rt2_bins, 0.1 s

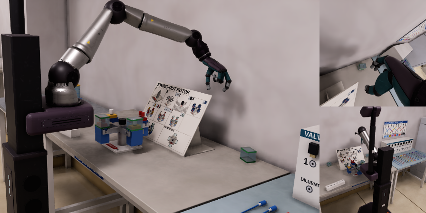R 684 -183 307, 0 -1 -100, 56 -83 0, 54, tips 15 12 124, 24 81 125, 7 81 125, -10 40 66, -22 39 60. Base. Camera -446 -1329 589, 57 79 -23, 82 -58 3

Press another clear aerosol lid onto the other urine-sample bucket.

0 134 117 126 128 128 142 112 128 128 128 128 128 128 128 128 128 128 128 128 128 128 128 128 128 128
